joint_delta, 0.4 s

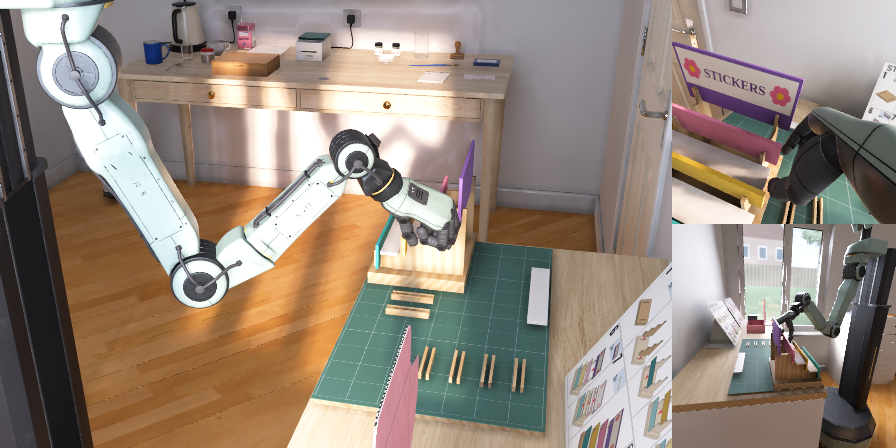R joints -14 16 117 3 -90 33, 631 193 118, 7 39 -92, 99 -16 0, 27, tips 19 24 149, 20 88 150, 8 52 89, -13 49 79. Torso joints 621. Base. Camera 594 -1201 793, -9 90 -42, 100 9 -2

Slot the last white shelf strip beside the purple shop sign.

R528493535508486477499t501499500i500499500m500500499r500500500 B500500500
